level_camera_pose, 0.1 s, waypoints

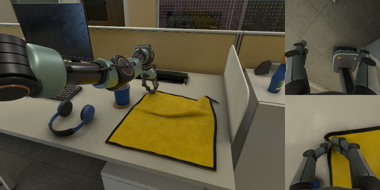R 34 504 878, 15 98 9, 86 -9 -50, 0, tips 0 -8 145, 12 6 148, -12 9 145. L -894 575 515, 0 100 0, 89 0 45, 126, tips 0 75 145, 12 -74 147, -12 -74 147. Camera 1272, -2 52 86, 100 3 0
R509626469515598509586491450000t500500500i500500500m500500500 L277644379500600500589500545126t500500500i500500500m500500500

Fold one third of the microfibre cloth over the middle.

R498624474511599510588495452000t500515492i500485493m500492497
